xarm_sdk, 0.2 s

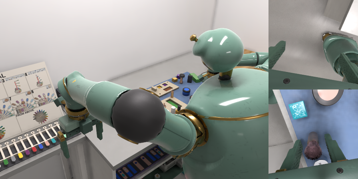R 366 -375 42, 0 0 -100, 100 -6 0, 47. L 328 437 217, 0 0 -100, 0 -100 0, 110. Base. Camera -184 672 745, 64 -56 -52, -66 -75 0
right.set_servo_cartesian([366.2, -374.8, 41.8, -179.9, 0.3, 86.8])
right.set_gripper_position(362)
left.set_servo_cartesian([328.1, 437.3, 216.8, 180.0, 0.2, 0.0])
left.set_gripper_position(850)
base.move(0.0, 0.0, 0.0)

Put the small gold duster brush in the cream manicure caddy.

right.set_servo_cartesian([365.9, -375.3, 41.7, -180.1, 0.2, 86.8])
left.set_servo_cartesian([328.1, 437.5, 216.7, 180.0, 0.2, 0.0])
base.move(0.2, 0.0, 0.0)
